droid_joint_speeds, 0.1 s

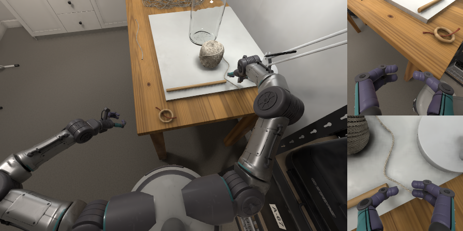R joints 130 33 8 63 -44 -39 110, 477 -399 813, 45 -24 -86, -36 -93 7, 18, tips 0 -15 84, 8 14 84, -8 14 85. L joints 125 64 46 121 -84 -22 91, 369 144 793, 49 -59 -64, -77 -64 0, 21, tips 0 17 84, 8 -15 85, -8 -15 85. Torso joints 132. Camera 44 -13 1353, 47 -9 -88, -19 -98 0

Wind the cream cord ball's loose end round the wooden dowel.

[-0.07, 0.17, 0.25, -0.10, -0.01, -0.17, -0.80, 0.78, 0.000, 0.000, 0.000, 0.000, 0.000, 0.000, 0.000, 0.000, 0.000, 0.00, 0.00, 0.00, 0.00, 0.00, 0.00, 0.00, 0.75, 0.000, 0.000, 0.000, 0.000, 0.000, 0.000, 0.000, 0.000, 0.000, 0.000]
